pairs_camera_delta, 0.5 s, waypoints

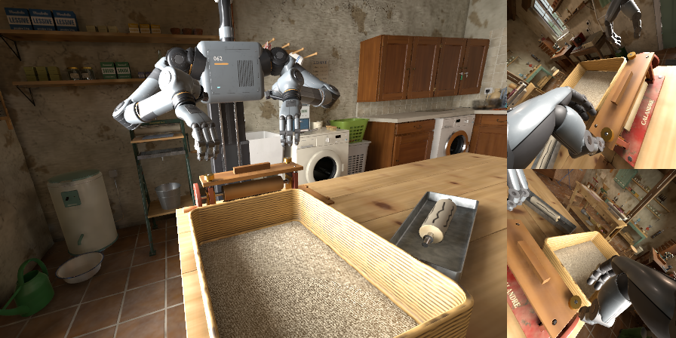R -134 -45 642, 5 96 28, 64 19 -75, 43, tips 17 17 124, 26 77 125, 6 77 124, -15 77 121. L 113 -97 776, 6 96 28, 17 -28 94, 43, tips 17 -17 123, 26 -76 125, 6 -77 124, -15 -77 121. Base. Camera 1163, -6 -96 -28

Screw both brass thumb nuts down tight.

R: position x=+0 y=-2 z=-1 rotation rx=+0.1 ry=-0.3 rz=-0.1 grip=+1 thumb thumb_x=+0 thumb_y=+0 thumb_z=+0 index index_x=+0 index_y=+0 index_z=+0 middle middle_x=+0 middle_y=+0 middle_z=-1 ring ring_x=+0 ring_y=+0 ring_z=+0 | L: position x=+0 y=-6 z=-2 rotation rx=-0.8 ry=-9.1 rz=-2.8 grip=+1 thumb thumb_x=+1 thumb_y=+1 thumb_z=+0 index index_x=+0 index_y=+0 index_z=+0 middle middle_x=+0 middle_y=+0 middle_z=+0 ring ring_x=+0 ring_y=+1 ring_z=+0 | base forward=+0 left=+0 turn_left=+0.0
